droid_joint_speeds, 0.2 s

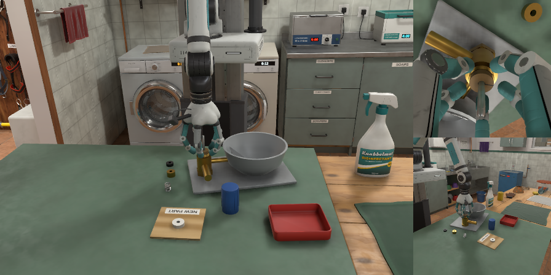R joints -12 40 115 0 25 -166, 517 96 95, 0 0 -100, -100 4 0, 42, tips 0 -29 146, 27 -9 146, 17 23 147, -17 24 146, -28 -9 146. Torso joints 844. Base. Camera 1451 334 568, -89 -21 -41, -22 98 -4

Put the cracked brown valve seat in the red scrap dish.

[0.00, 0.00, 0.00, 0.00, 0.00, 0.00, 0.79, 0.000, 0.029, 0.000, -0.031, 0.011, 0.000, -0.020, -0.024, 0.000, 0.019, -0.023, 0.001, 0.023, 0.010, 0.000, 0.000, 0.000, 0.000, 0.00]
